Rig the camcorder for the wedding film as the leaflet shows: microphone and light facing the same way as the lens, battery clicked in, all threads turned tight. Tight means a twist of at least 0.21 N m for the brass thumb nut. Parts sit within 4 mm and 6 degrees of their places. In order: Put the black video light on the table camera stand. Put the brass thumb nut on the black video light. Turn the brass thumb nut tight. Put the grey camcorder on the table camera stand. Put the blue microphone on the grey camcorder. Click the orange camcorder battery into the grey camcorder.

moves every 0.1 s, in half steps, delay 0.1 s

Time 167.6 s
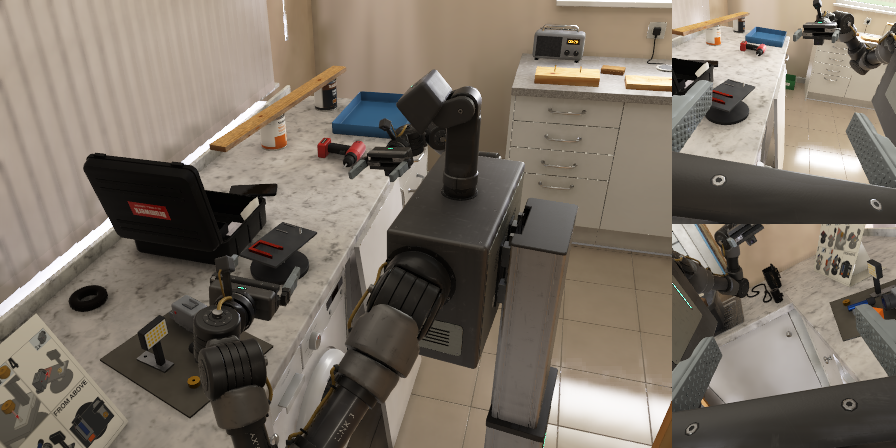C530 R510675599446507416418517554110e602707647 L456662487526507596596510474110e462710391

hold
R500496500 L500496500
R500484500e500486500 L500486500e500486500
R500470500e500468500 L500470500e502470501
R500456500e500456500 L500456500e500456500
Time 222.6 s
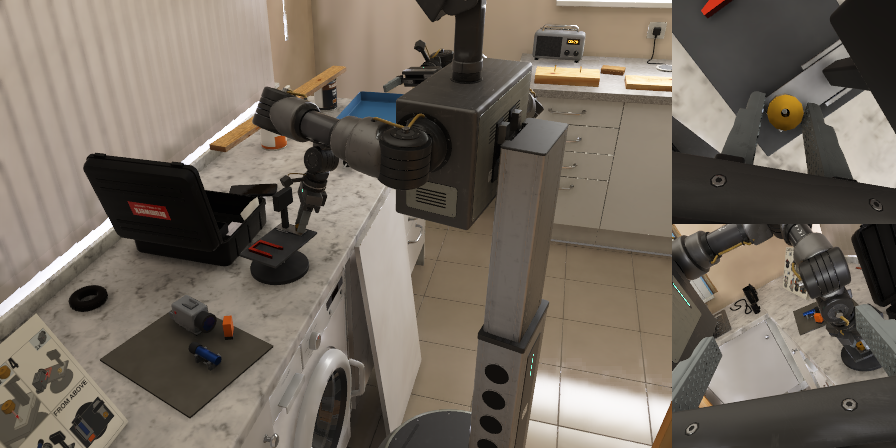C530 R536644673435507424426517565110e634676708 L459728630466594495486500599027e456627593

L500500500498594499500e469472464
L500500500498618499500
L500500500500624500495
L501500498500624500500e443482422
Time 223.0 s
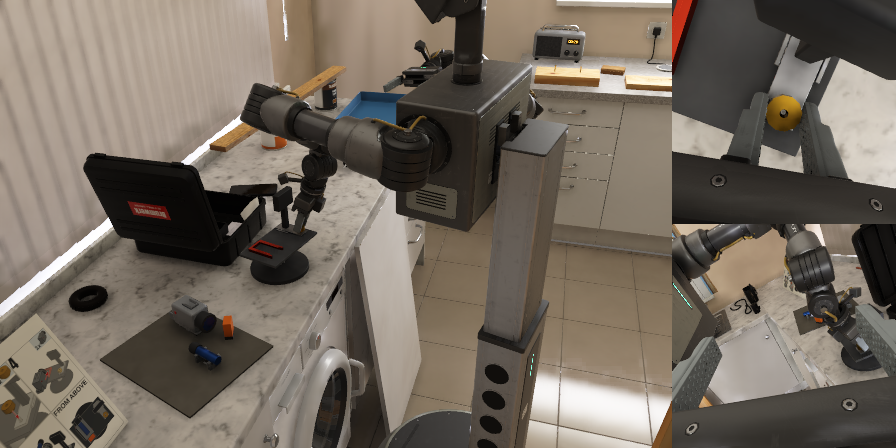C530 R537643673435507424426517565110e633676708 L459728630471594520557501582027e447622583

L501500498498620499500
L501500496498596499500
L501500496500566500510e468512443
L499500496499526502508
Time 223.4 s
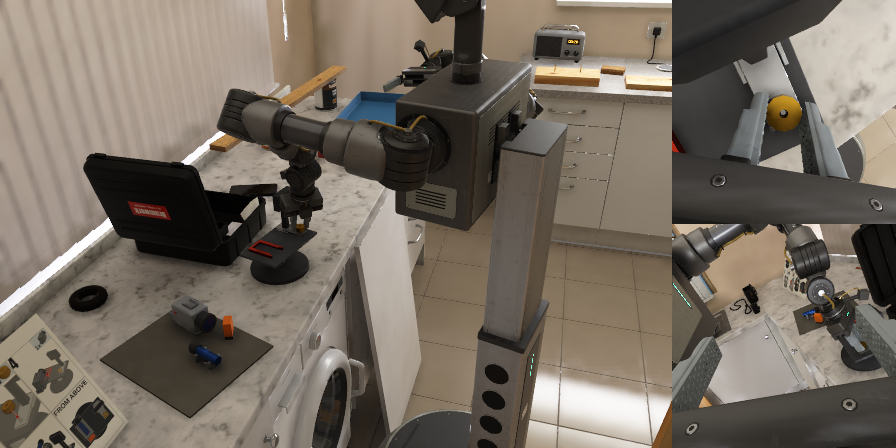C530 R536644673435507424426517565110e633676708 L460728630490594533596501527027e439622569

L499500496500492500500e497514497
L497500495500452500500e503532513
L499500498500414500500e516546538
L500500500500390500500
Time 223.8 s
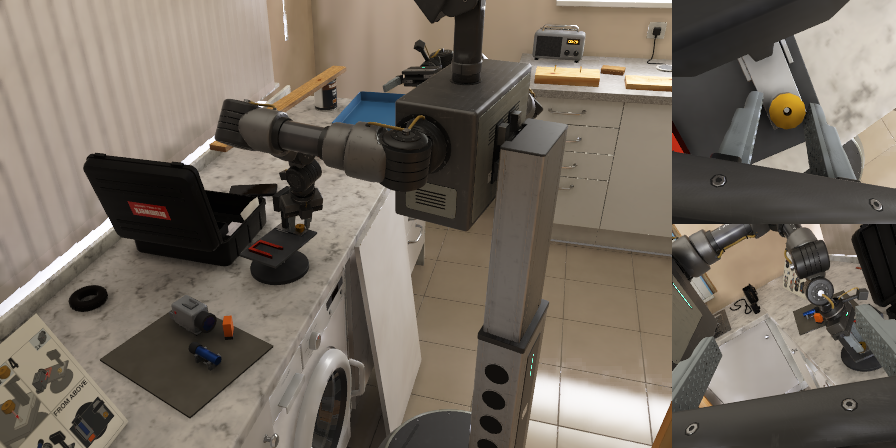C530 R536643672436507424426517565110e633676708 L459728629481594529584500554035e439627571

L499500504499382502500
Re500500500 L499498502498378501500e565498593
Re500500500 L501498498498376501500e571486589
L501498496499392502500e566478575
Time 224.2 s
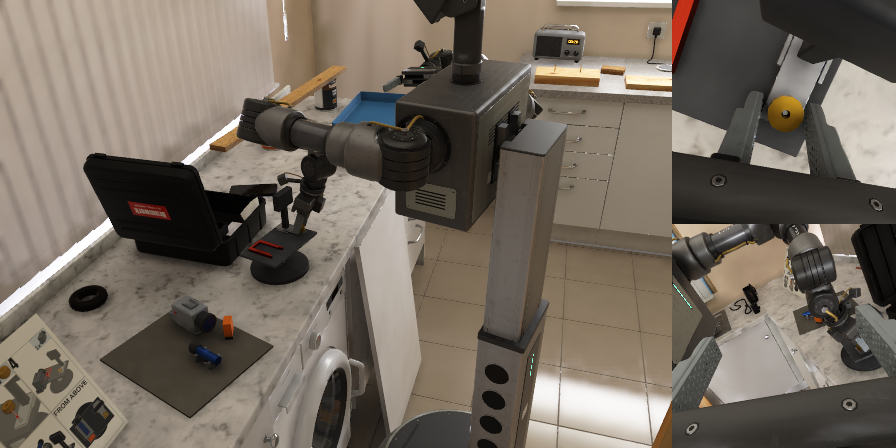C530 R536644673436507424426517565110e633676708 L459728630466594504515501599035e451628588

L501498498499424502500e547482548
L499498498499466502488
L499500498500504500500
L498498501500542500500
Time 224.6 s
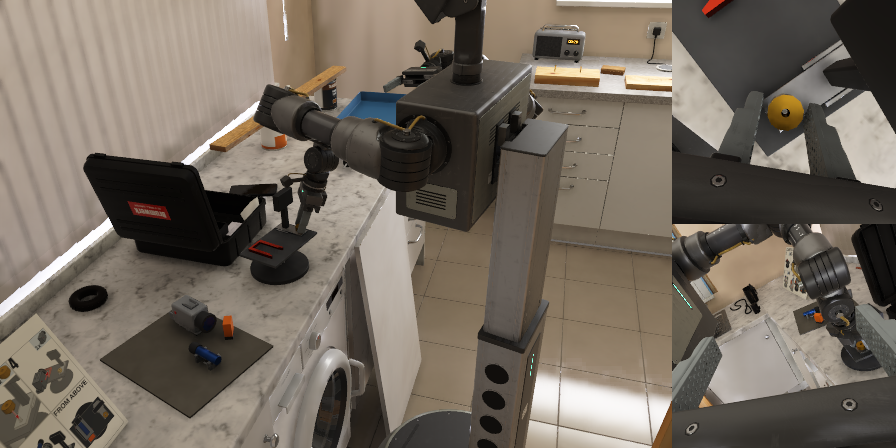C530 R536644673435507424426517565110e633676708 L460728630466594494484501599027e457626594

L496500499500582500500
L498500499500612500500e459472453
L498500499500624500495
L498500499498624499500
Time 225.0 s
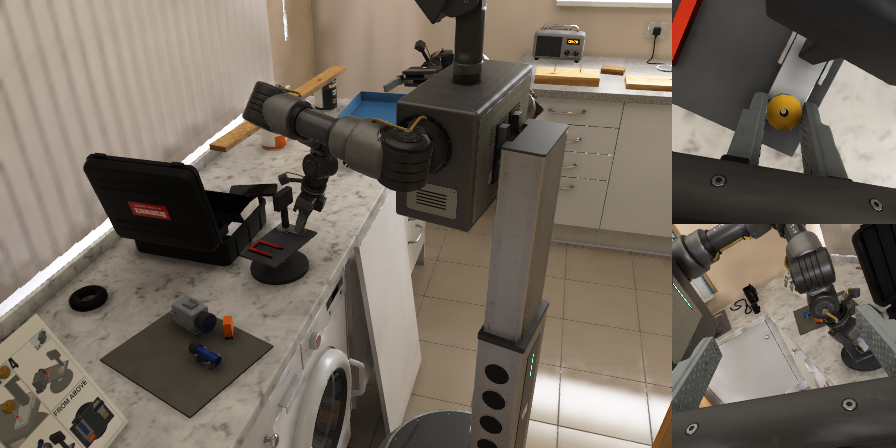C530 R537643673435507424426517565110e633676708 L460728630470594518552500586027e449621585

L501500498498622499500e444486418
L501500498499608502500
L499498498501574502500e466508443
L499498498500540500510e476520460
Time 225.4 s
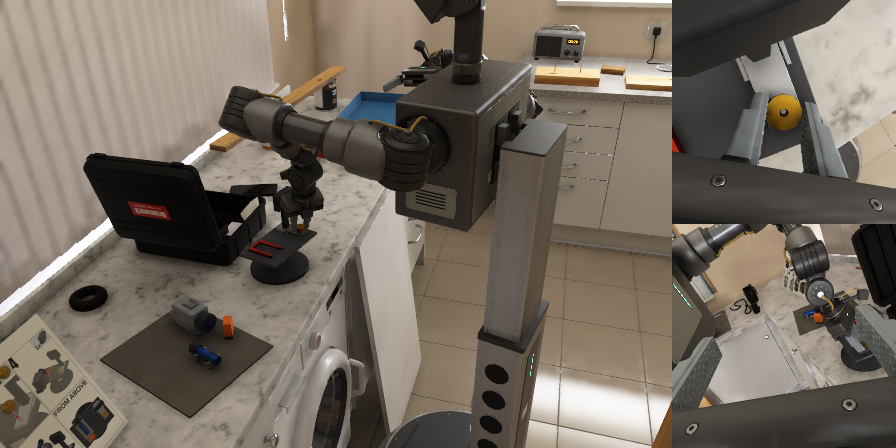C530 R536644673435507424426517565110e633676708 L460728630489594533595501530027e440621571

L499498498500502500508e486528477
L497500497499466502500e496542499
L499502498500426500500e509552526
L498500499500396500500
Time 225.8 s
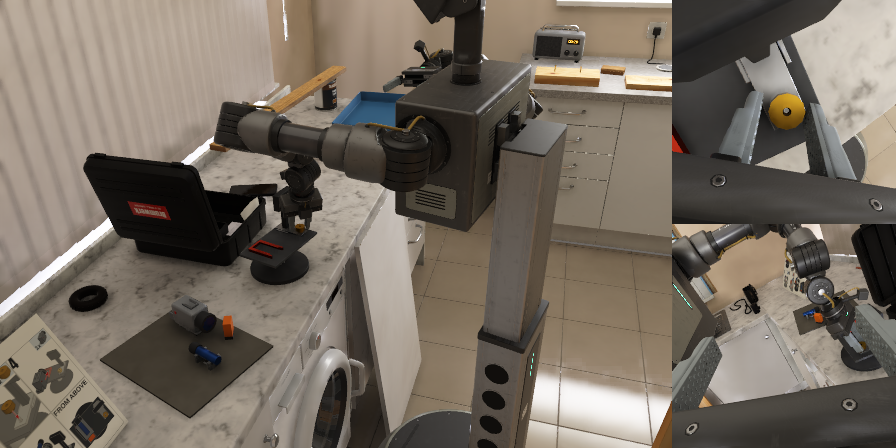C530 R536643672436507424426517565110e633676708 L459728629483594530587500548035e438628569

L499500502500382500500
L499498502499382502500e561500592
Re500498500 L502500499498378501500e574478598
L499498496499384502500e572476585
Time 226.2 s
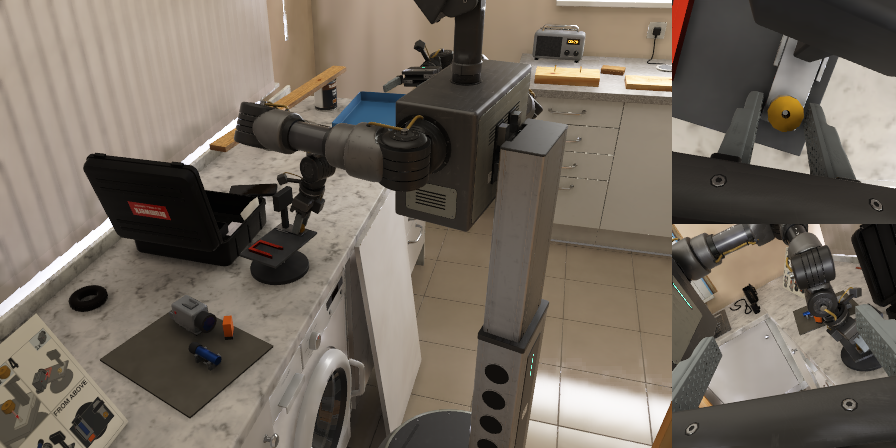C530 R536643673436507424426517565110e633676708 L459728630467594507521500598035e450629587

L499498498499416502500
L501498498500452500488
L501500498500492500500
L498500499500528500500
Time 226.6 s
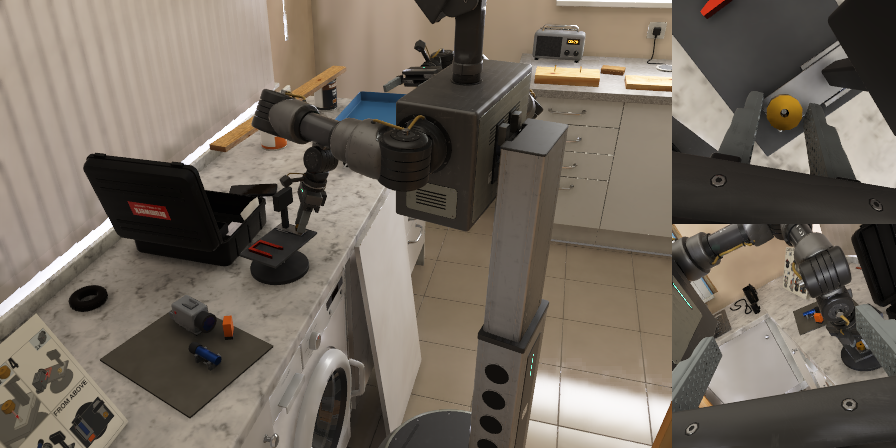C530 R536644673436507424426517565110e633676708 L459728629466594494483500598035e456628593

L498500501500572500500e479476478
L500500500500606500500
L500500500500620500500
L501500498498624499494
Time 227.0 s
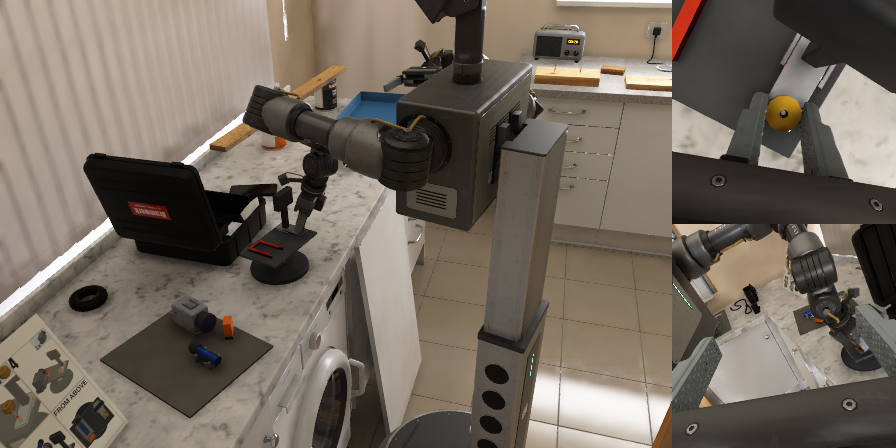C530 R537643673435507424426517565110e633676708 L459728630469594516545500589027e449624585

L501500498498624499500e446484420
L501500496499614502500
L501500496499584502500e464504436
L499500496499550502510e477516458
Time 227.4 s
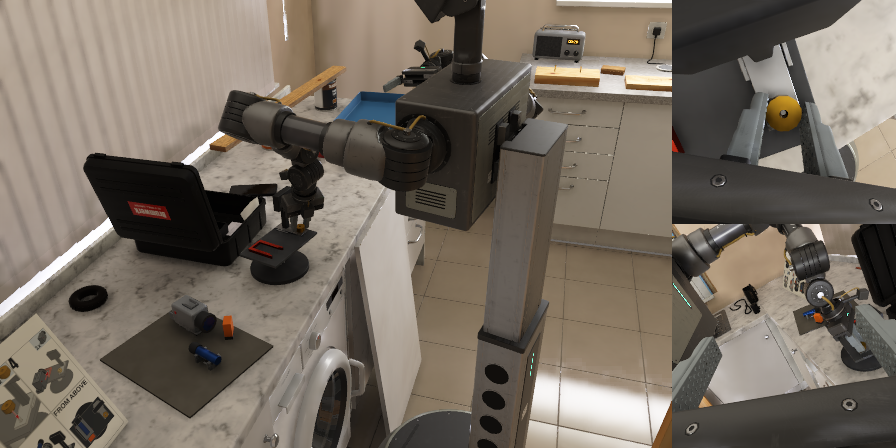C530 R536644673435507424426517565110e633676708 L460728630488594533595501532027e439622570

L499500496498510499507
L497500495498478499500e501516504
L499500498500436500500e511538522
L501500498500402500500
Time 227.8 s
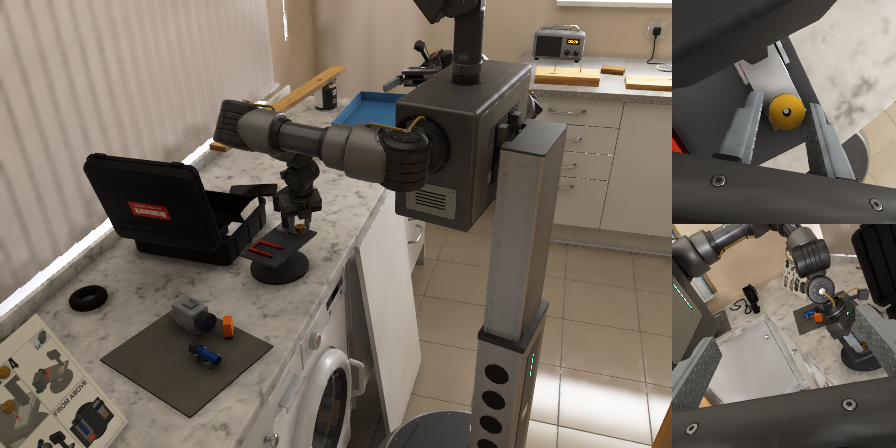C530 R536643673436507424426517565110e633677708 L459728630485594531590500544034e438627569

L500498500499386502500
L499498502499380502500e559510592
Re500502500 L499500502499380502500e568490592
L499500498499380502500e573474587
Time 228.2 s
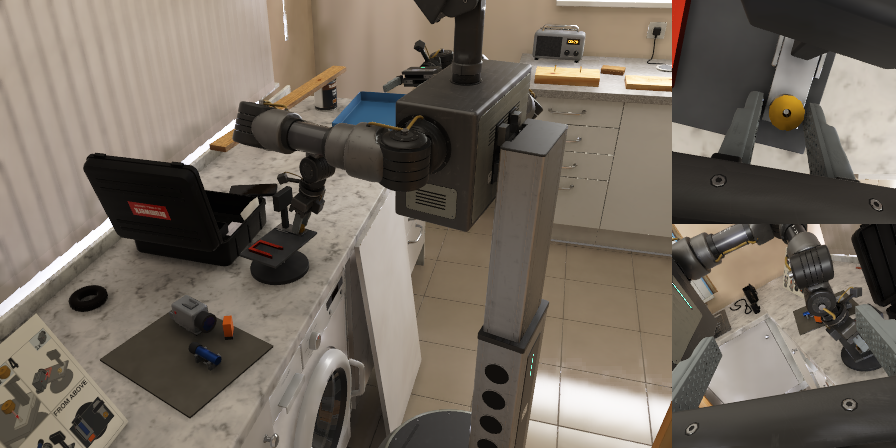C530 R536644673436507424426517565110e633677708 L459728630467594509528500596034e449629586

L499498498499406502500e555482561
L501498498500440500500
L501500496500470500500
hold
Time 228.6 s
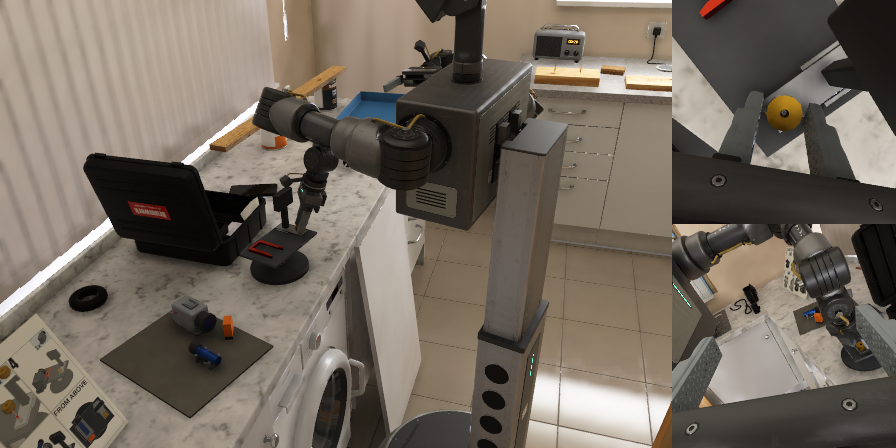C530 R536644673436507424426517565110e633676708 L459728629466594493479500598034e456628594

hold
hold
L500500500500514500489
L499500502500532500500
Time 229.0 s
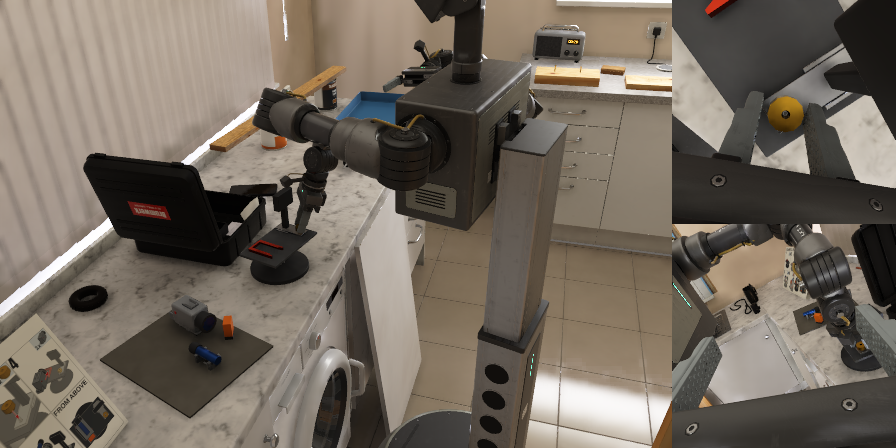C530 R536644673436507424426517565110e633676708 L459728629466594494482500598034e456628594

L498500501498568499500
L498500499498602499500e463470456
L500500500500620500500
L501500498500622500495e447472429
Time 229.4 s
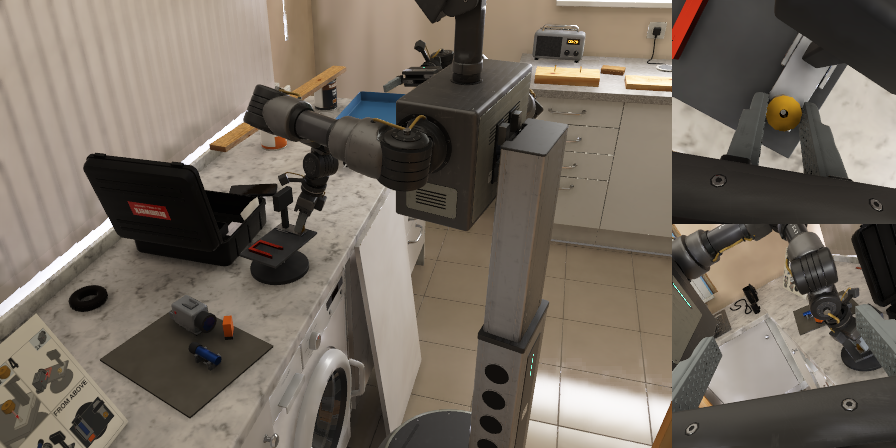C530 R537644673435507424426517565110e633677708 L459728630468594515545501589027e449623586

L501500498498620499500
L501500496498614499500
L501500496500588500500e459508432
L499498496500554500510e472518453
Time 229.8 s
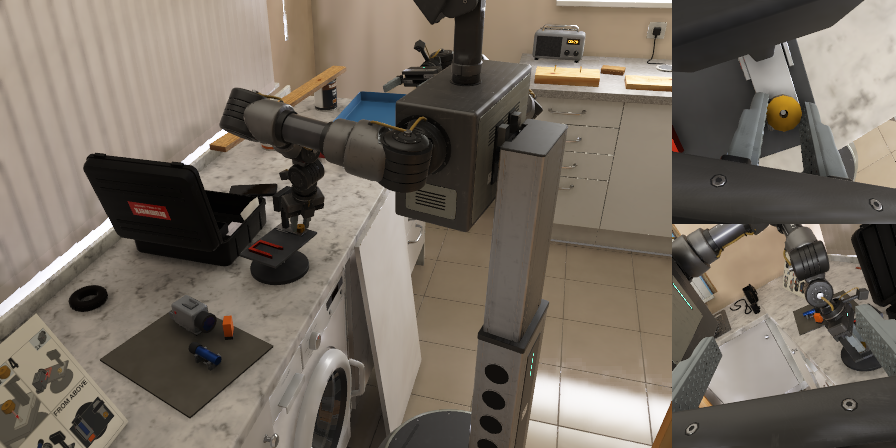C530 R536643673435507424426517565110e633676708 L460728630488594533595501532027e439621570

L499498496498512499508
L497498495498480499500
L497500497500438500500e509534521
L499500498500404500500
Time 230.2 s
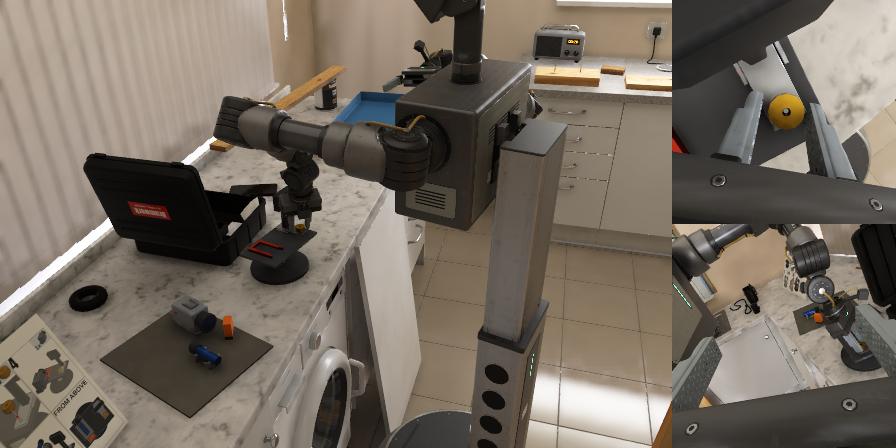C530 R536643673436507424426517565110e633676708 L459728630485594531590501543035e439625569

L500502500500386500500
L499500502499380502500
Re500498500 L500502500498378501500e566500591
Re500498500 L501498498498376501500e569486586
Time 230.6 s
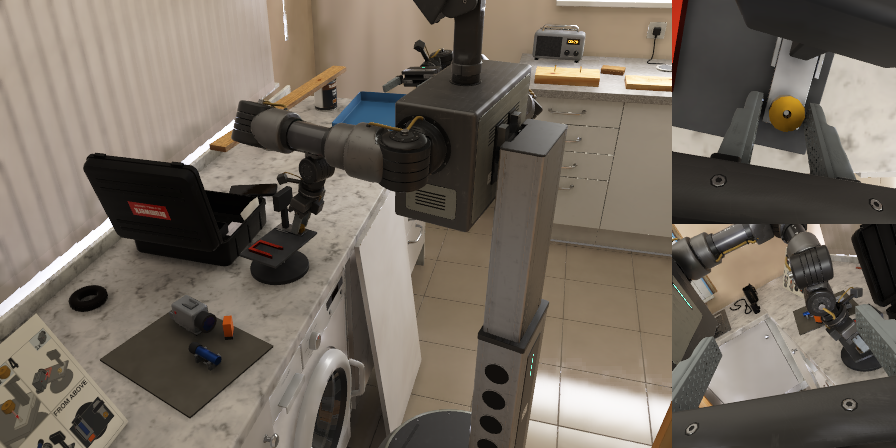C530 R536644673436507424426517565110e633676708 L459728629468594510531500595035e449629585

L501496498499400502500e560482567
L501498496499436502488
L499500498500478500500e513494512
Re497506503 L501502498500512500500
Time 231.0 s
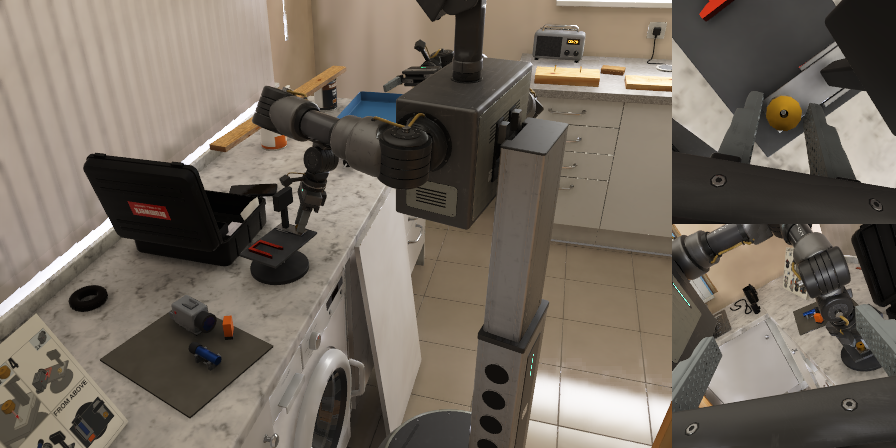C530 R537644673435507424426517565110e633676708 L459728630466594493481500598027e457627594

L499500498500556500500
L498500499498594499500
L498500499498616499495
L501500498500626500500e445478430
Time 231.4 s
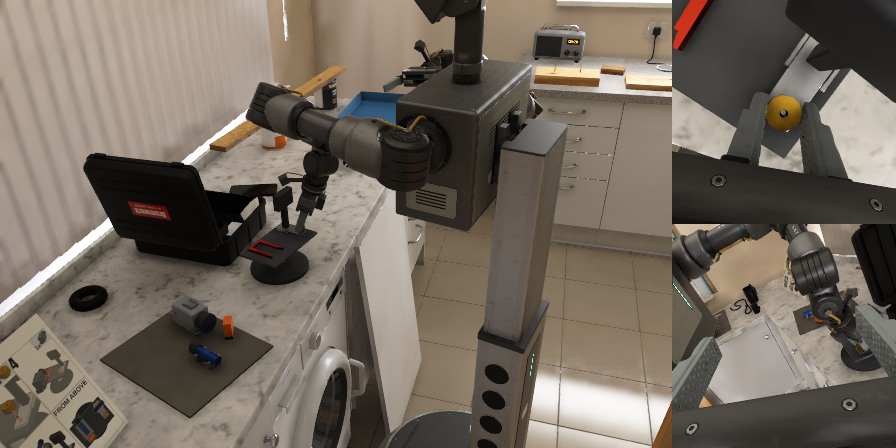C530 R537643673436507424426517565110e633676708 L459728630468594512537501593027e451623587

L501500498500626500500
L501500496498620499500e449484421
L501500496498598501500e459498432
L499500496499568502510e469514448
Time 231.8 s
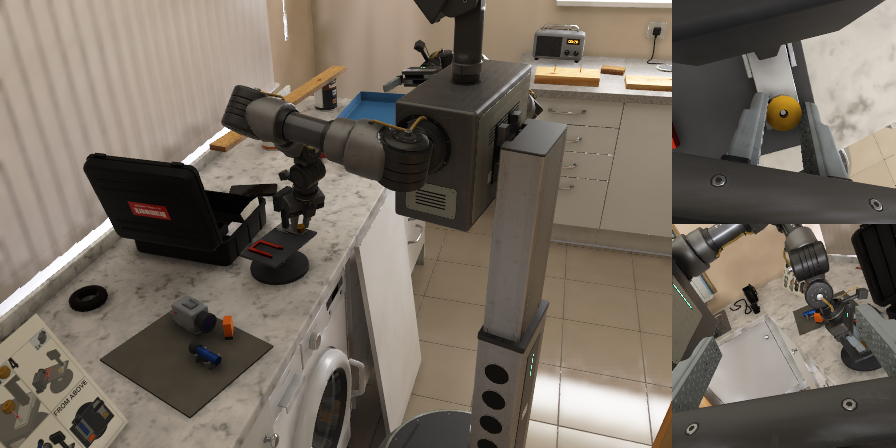C530 R536644673435507424426517565110e633676708 L460728630487594532593500537027e440620572

L499500496499526502508e479522463
L499500496500492500500e490530485
L501500498500452500500e504532514
L498498499500416500500
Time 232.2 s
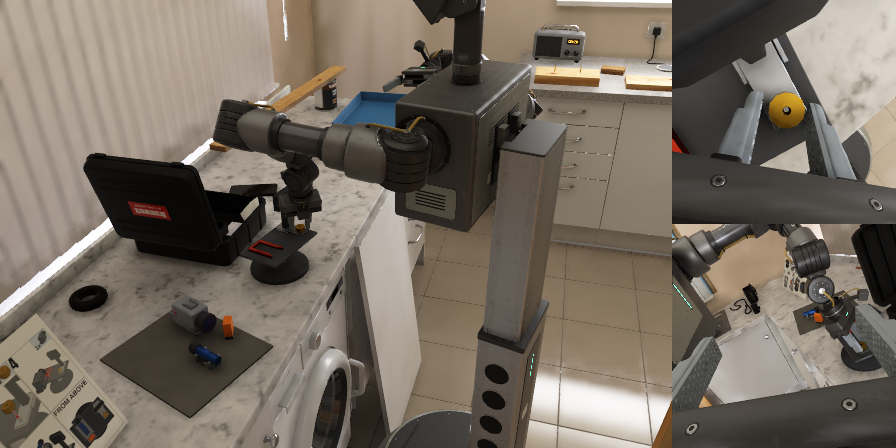C530 R536643672436507424426517565110e633676708 L459728629486594532592500539035e438626568

L499500502500392500500
L499500502499382502500
Re502500501 L500500500498380501500e562508588
L499498498498378501500e569494586
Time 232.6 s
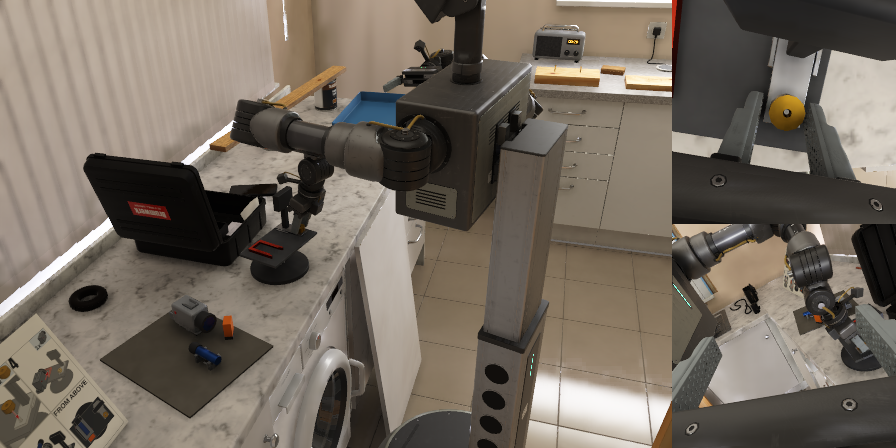C530 R536644673435507424426517565110e633676708 L459728630468594512536500593035e448629584

L499498498499392502500e558492566
L501498498499426502500e540494542
L501500498499466502488
L499500498500502500500
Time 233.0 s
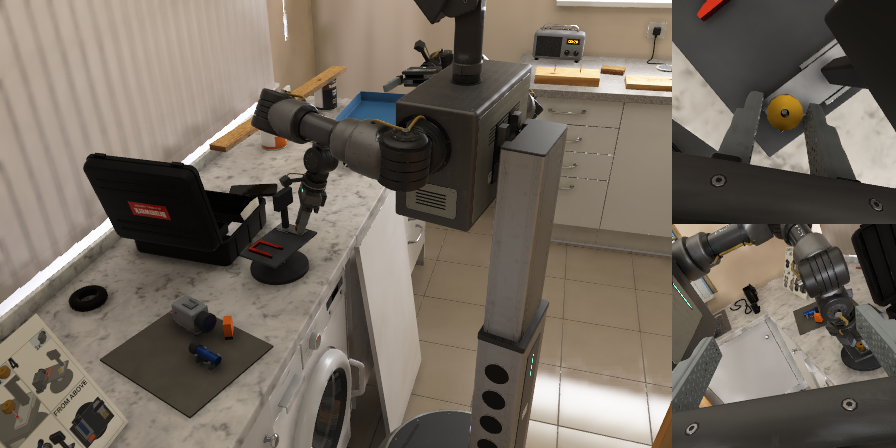C530 R536643673436507424426517565110e633676708 L459728629466594493482501598035e456628594

L499502498500540500500e491484489
L499500498500584500500
L498500499500612500500
L498500499498622499494e448476435
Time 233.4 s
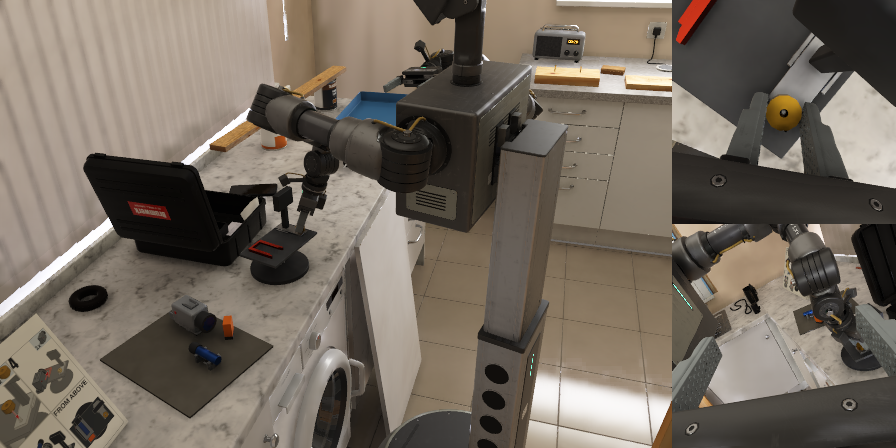C530 R537643673435507424426517565110e633677709 L459728630467594511532500595027e451624588

L501500498498624499500
L501500498500622500500e446482418
L501500496499608502500
L499500496499574502500e466510443
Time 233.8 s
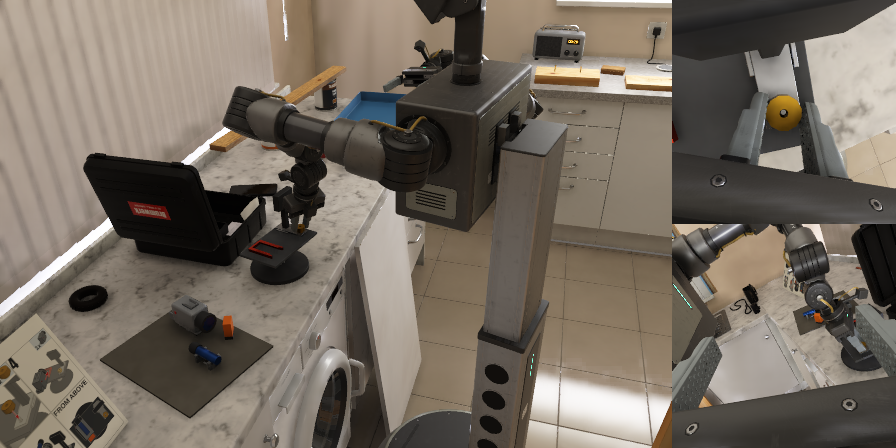C530 R536644673435507424426517565110e633677708 L460728630486594532592500540027e441620573

L499498496499538502510e477522462
L497498495500502500507
L497500495500466500500e502520507
L500500500500426500500e514540533
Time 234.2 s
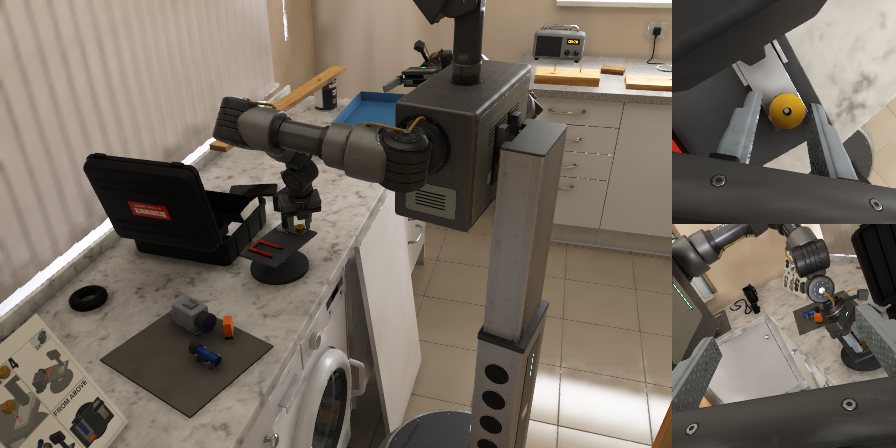C530 R536643673436507424426517565110e633676708 L459728629488594533594500535034e438624568

L500500500498396499500
L499500502500384500500
L498500501499380502500e561504592
L498500499498380501500e570492590
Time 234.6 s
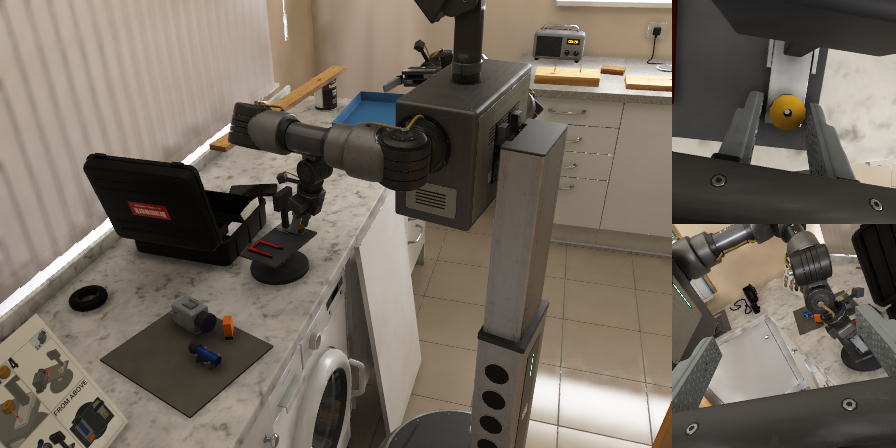C530 R536644673436507424426517565110e633676708 L459728630469594514542500591034e446630582

L499498498498386501500e566486577
L501498496499414502500e549488553
L501498498499452502489e533484532
L501500498500492500500
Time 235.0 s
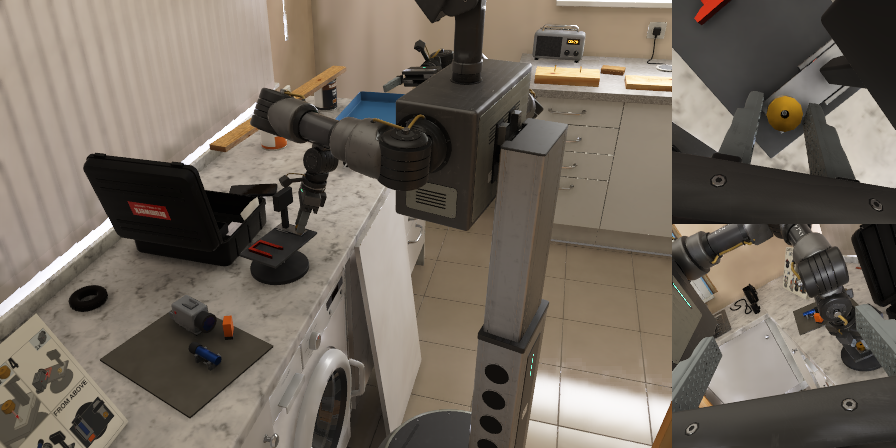C530 R536644673436507424426517565110e633676708 L459728629466594493482501598034e457627594

L500500500500528500500
L498498499500570500500
L498500499500604500500
L501500498500620500500e450472440
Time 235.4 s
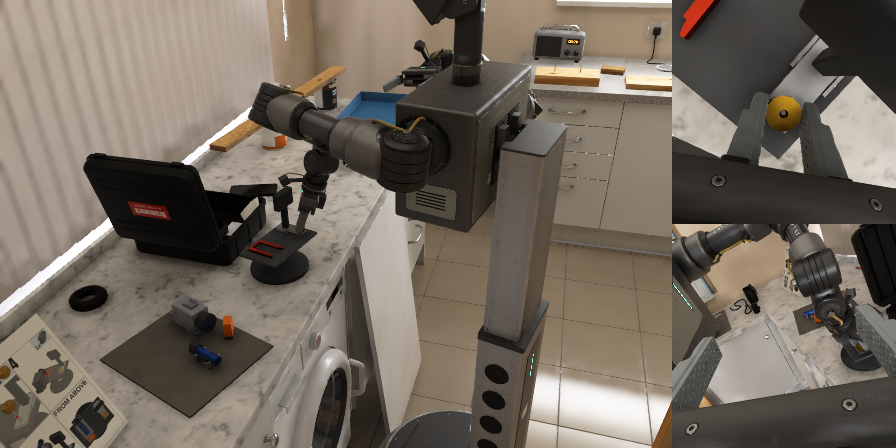C530 R537643673436507424426517565110e633677709 L459728630466594508524500597027e452623589

L501500498498626499495
L501500496498624499500
L501500496498612499500
L501500496499586502500
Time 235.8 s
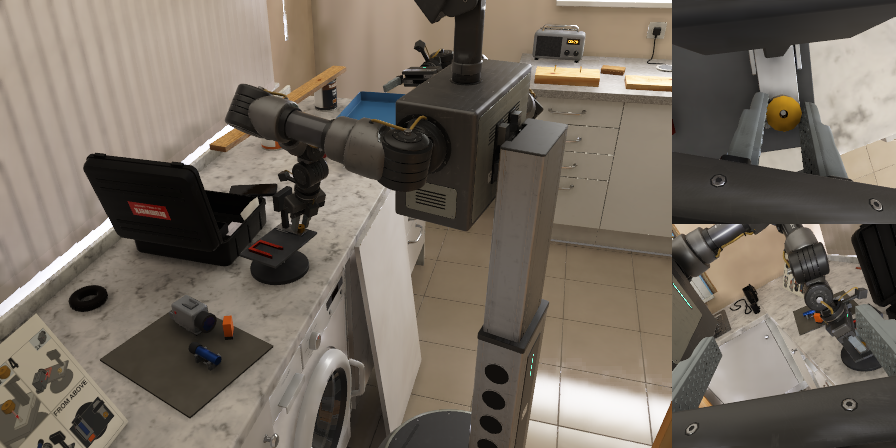C530 R536644673435507424426517565110e633676708 L460728630484594531589500545027e441620574

L499498496499552502510e475512456
L497498495500512500508e483526472
L497500495500476500500e492536492
L499500498500436500500e504552516
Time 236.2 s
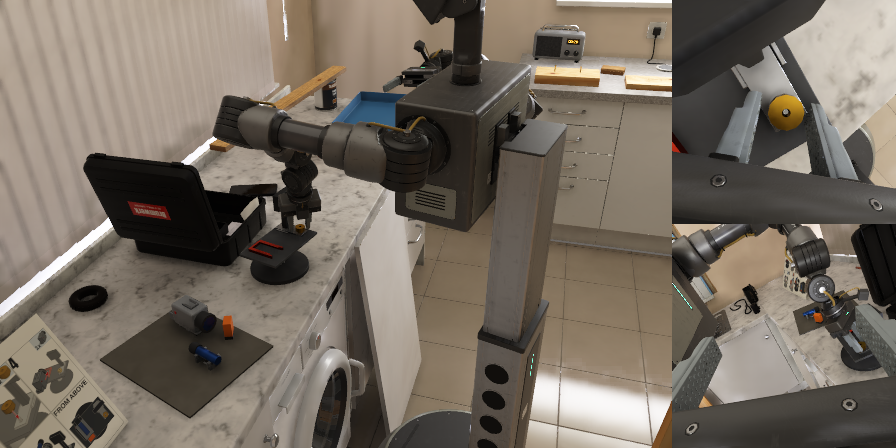C530 R536643673436507424426517565110e633676708 L459728630489594533595500532036e438624568

L501500498498402499500
L500500500499386502500
L499500502499380502500
Re498500499 L500500500499380502500e568488592
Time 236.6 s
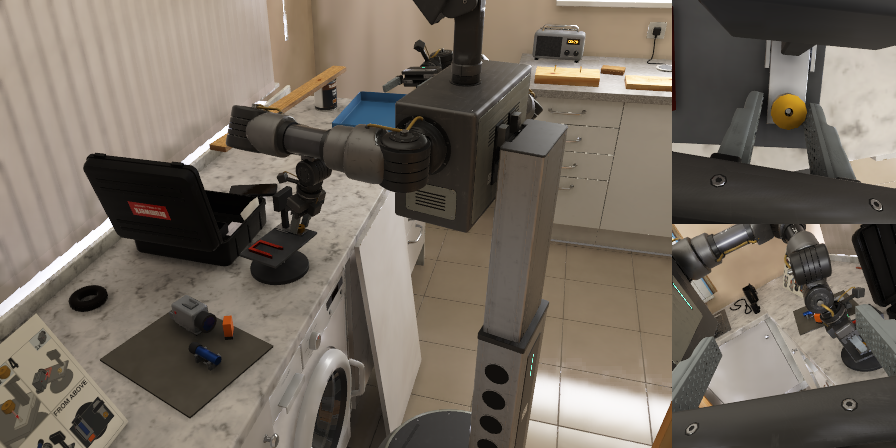C530 R536644673436507424426517565110e633676708 L459728629470594516548500588035e445631580

Re498500499 L499500498498378501500e573472589
L497498497499404502500e557480564
L501498498499438502500
L501500498500472500500
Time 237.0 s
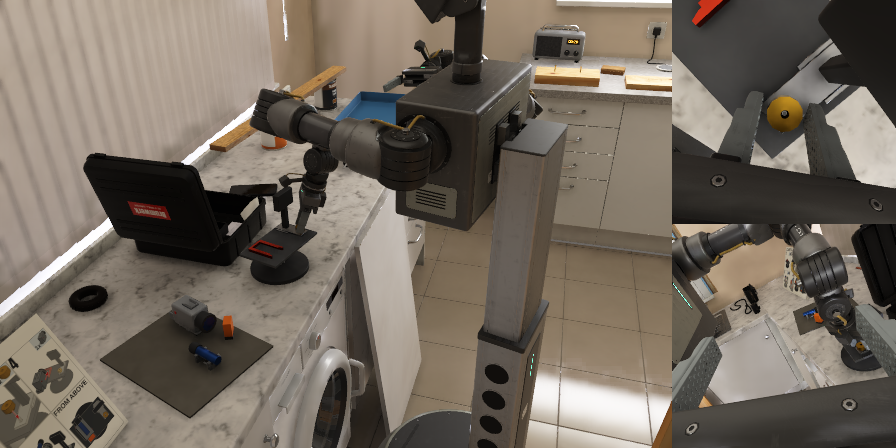C530 R537643673436507424426517565110e633676708 L459728629466594494483500599035e456628593

L499500498500490500500
hold
L500500500
hold
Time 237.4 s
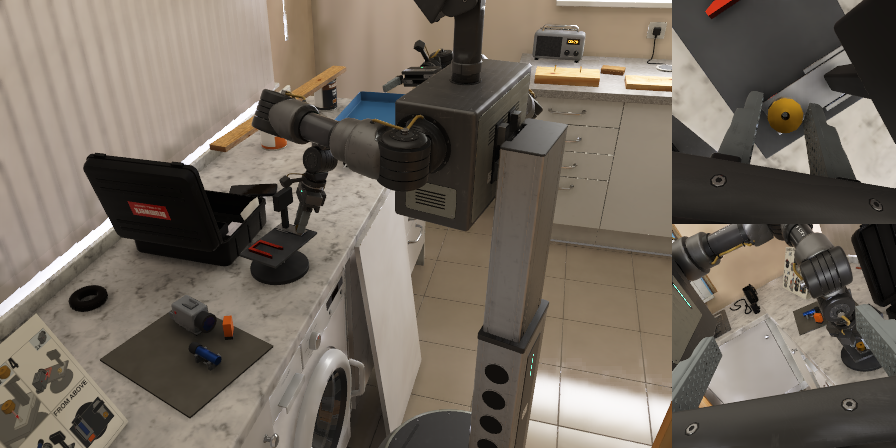C530 R536643673436507424426517565110e633676708 L459728629466594492478500598035e456628594

hold
L500500500500514500488
L500500500500532500500
L498500499500568500500
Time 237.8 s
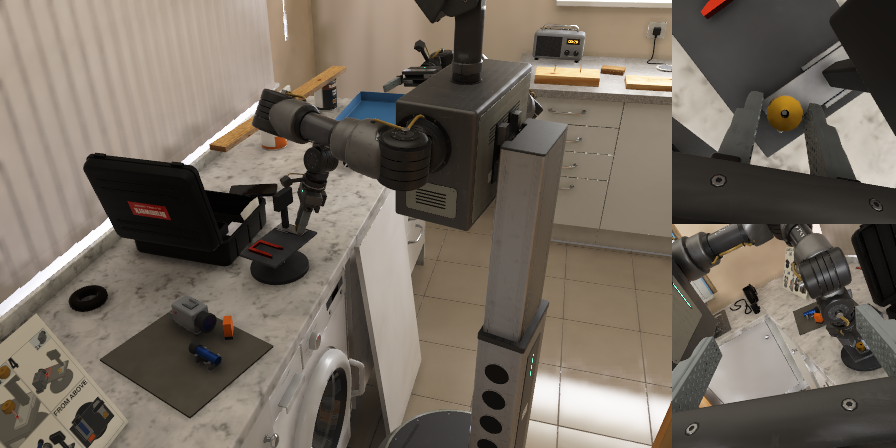C530 R536644673435507424426517565110e633676708 L459728629465594496489500599035e455628593

L498500499500602500500e461474456
L500500500500620500500
L500498500501624498500e444476426
L501500498498620499500
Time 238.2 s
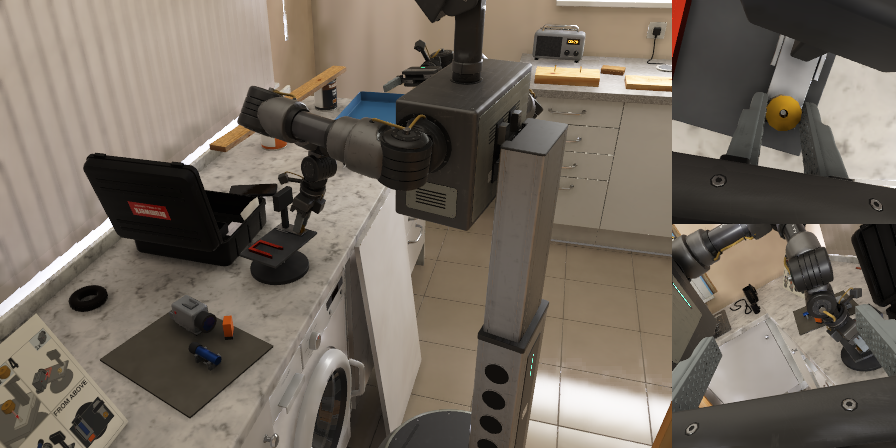C530 R537644673435507424426517565110e633676708 L460728630473594522563501578027e446623581

L501500496498614499500
L499498496500586500494
L499498496500552500510e474514453
L497498495499514502508
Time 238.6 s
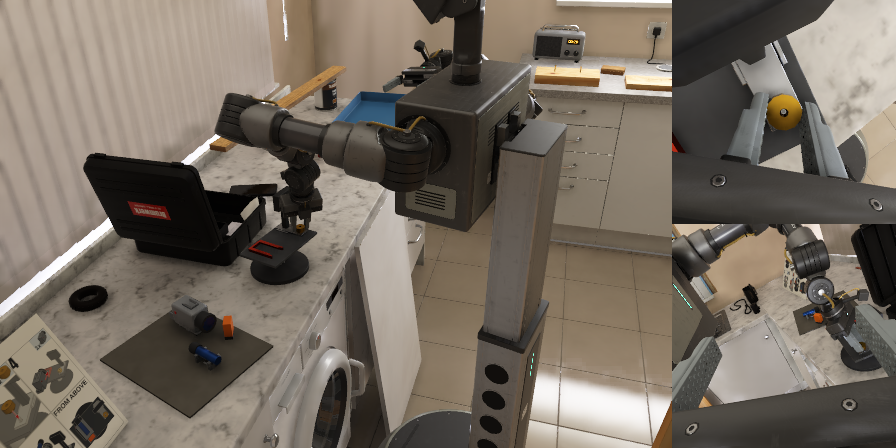C530 R536643673435507424426517565110e633677708 L460728630491594534597500526028e438623568

L497498497499480502500
L498500499500440500500e508536523
L500500500500404500500
L500502500500386500500
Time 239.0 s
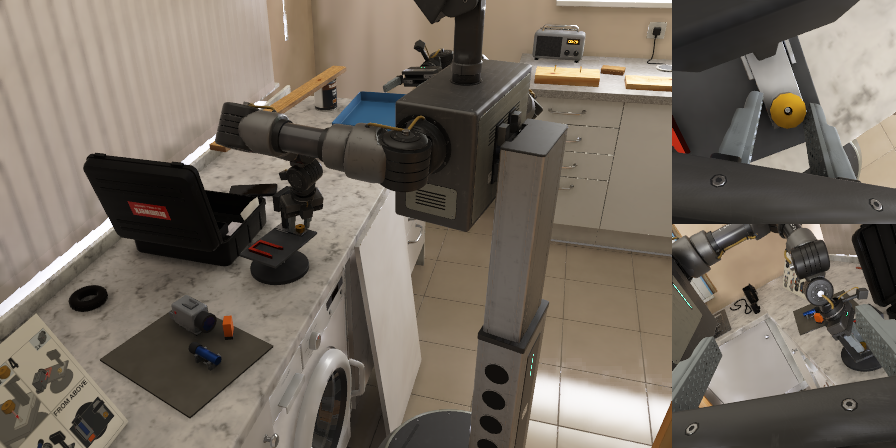C530 R536643672436507424426517565110e633677708 L459728629480594528581500559035e440629572

L498500501499382502500
L500500500498378499500e566498591
L501500498500376500500e574474590
L499498498499400502500e560476567
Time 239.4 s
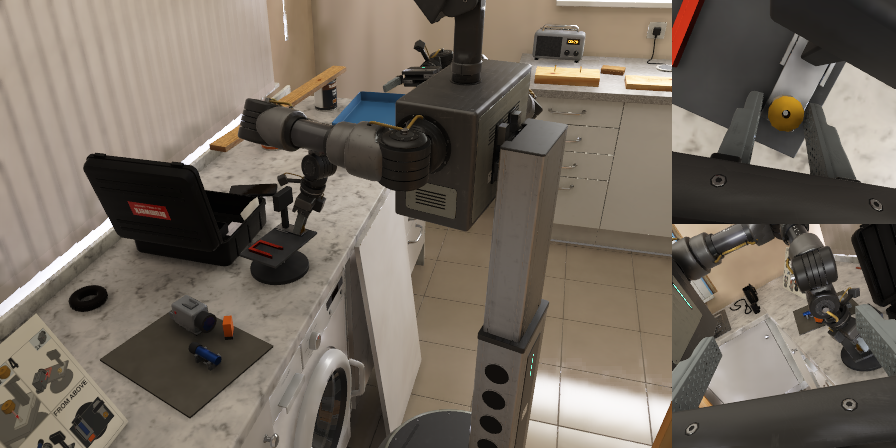C530 R536643673436507424426517565110e633676708 L459728629466594503509500600035e452628589

L501498498499436502485
L501498498498468499500
L499500498500488500500
hold
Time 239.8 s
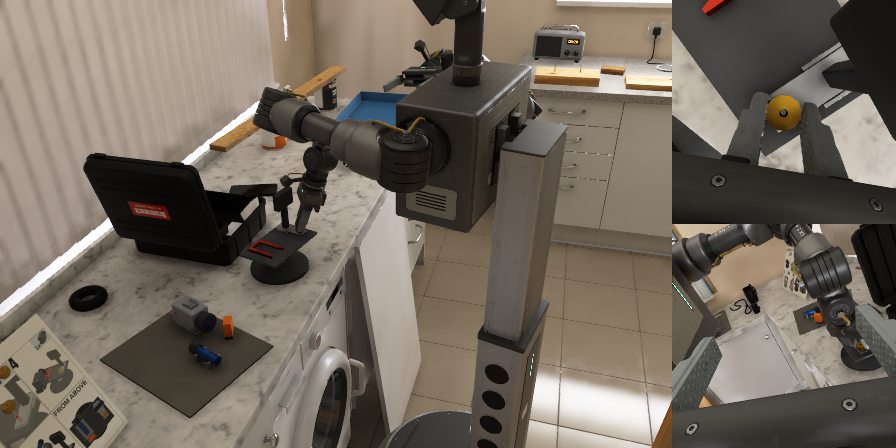C530 R536643673435507424426517565110e633677709 L459728630467594492478500598027e457628594

hold
L499500498498512499500
L499500498498528499490
L499500498500540500500
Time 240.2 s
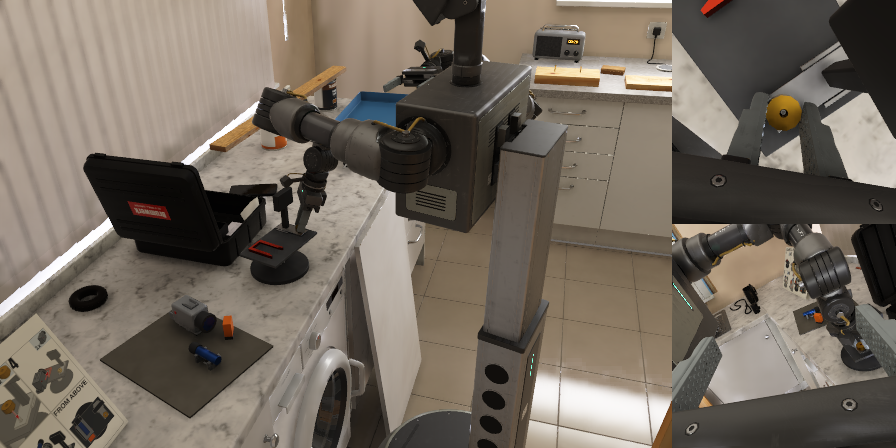C530 R536644673435507424426517565110e633677709 L459728630466594495487500599027e456627593

L499500498500542500500
L499500498500540500500e487484486
L499500498498540499500
L499500498498542499500
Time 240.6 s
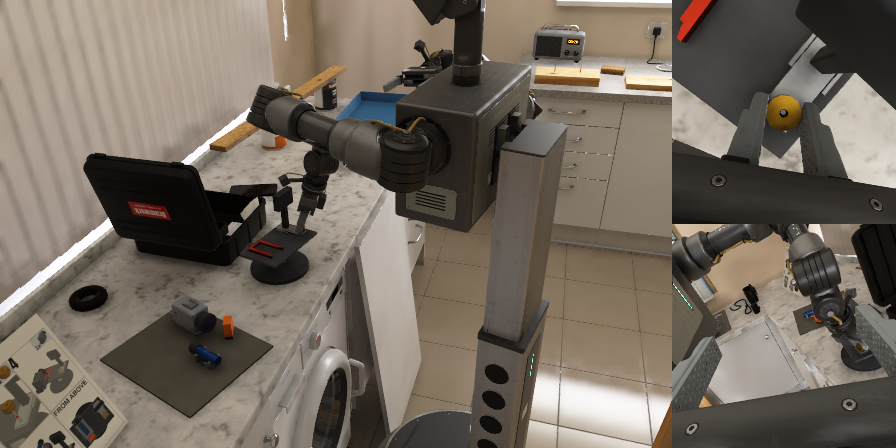C530 R537643673436507424426517565110e633677708 L459728630466594505516500599027e453624590

L499500498499542502500
L499500498499542502500
L499500496498542499500
L499500496498542499500
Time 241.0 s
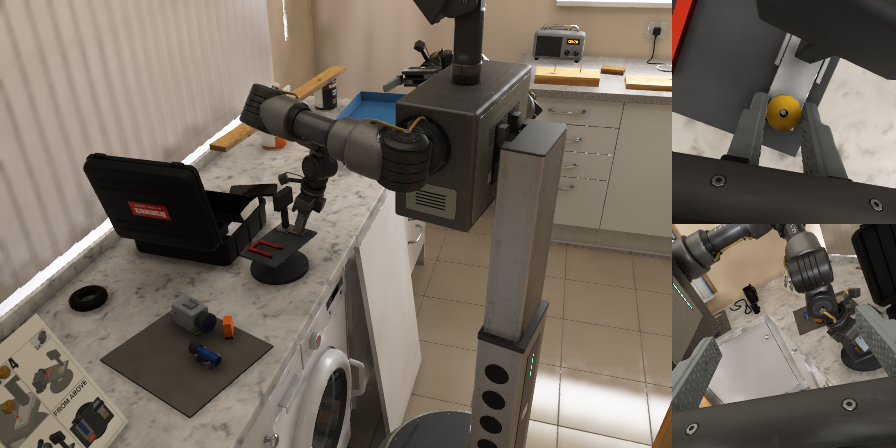C530 R536644673436507424426517565110e633677708 L459728630469594515544500590027e449623586

L499500496498540499500
L499500496500540500500
L499498496499542502500e482490474
L499498496498542501500
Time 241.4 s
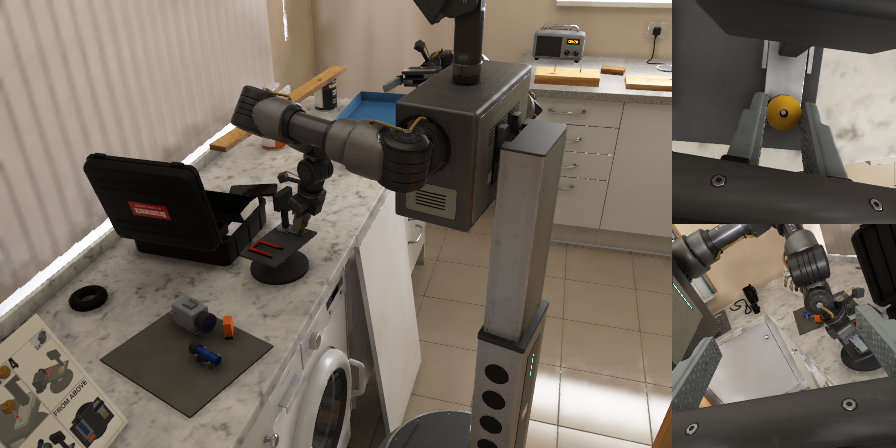C530 R536643673435507424426517565110e633677708 L460728630474594524568500573026e445622580

L499498496498540499500e474510461
L499498496498542499500
L499498496499542502500
L499498496499542502500
